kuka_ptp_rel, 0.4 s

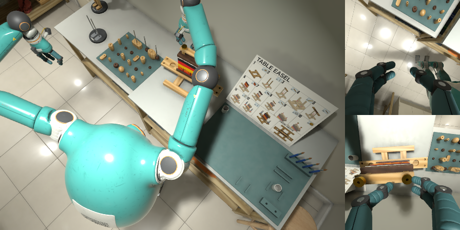R joints 135 38 -92 43 -65 102 139, 623 -114 308, 0 1 -100, 27 96 1, 38, tips 0 -28 145, 12 27 147, -12 27 147. L joints 80 121 -35 110 -59 104 -67, 341 441 302, 0 0 -100, 0 -100 0, 30, tips 0 25 146, 12 -23 147, -12 -23 147. Torso joints 416. Base. Camera -25 -278 1102, 33 13 -93, 32 -95 -2

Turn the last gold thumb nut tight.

R: PTP_REL {A1 -0.72, A2 6.09, A3 1.36, A4 6.98, A5 -1.03, A6 0.18, A7 -13.90}
R: GRIP(37.3)
L: GRIP(30.3)
